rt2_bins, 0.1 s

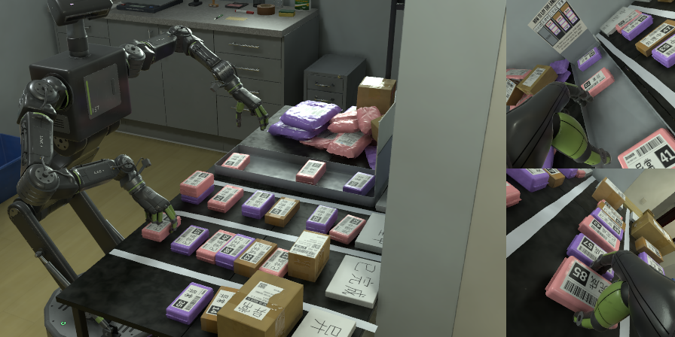R 390 -140 41, 7 0 -100, 100 2 7, 64, tips 15 8 124, 24 87 126, 6 87 125, -10 43 56, -22 41 51. L 427 407 181, 8 1 -100, -100 -2 -8, 85, tips 15 3 124, 24 -96 126, 7 -97 125, -10 -40 66, -22 -39 60. Base. Camera 1416 -1481 1073, -41 79 -45, 89 45 -2

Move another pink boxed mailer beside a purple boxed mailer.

0 131 129 122 128 128 128 125 128 128 128 128 128 128 128 128 128 128 128 128 128 128 128 128 128 128 128 128 128 30 128 128 128 128 128 128 128 128 128 128 128 128 128 128 128 128 128 128
